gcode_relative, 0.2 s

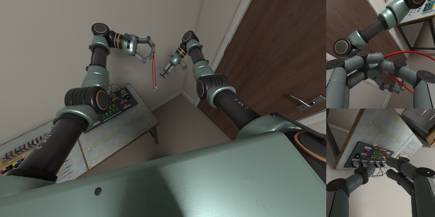R 639 -132 329, -19 69 -70, -81 30 50, 17, tips 0 -18 145, 12 16 146, -12 17 146. L 613 -85 498, -30 -91 -27, -68 41 -61, 0, tips 0 6 130, 12 -3 131, -12 -3 131. Base. Camera 123 -16 812, 49 -11 -86, -22 -98 0

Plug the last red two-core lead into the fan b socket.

T1 G91 G1 X0.0 Y0.0 Z0.0 A0.0 B0.0 C0.0 S17.3
T2 G91 G1 X-8.5 Y0.3 Z-4.6 A0.0 B0.0 C0.0 S0.5
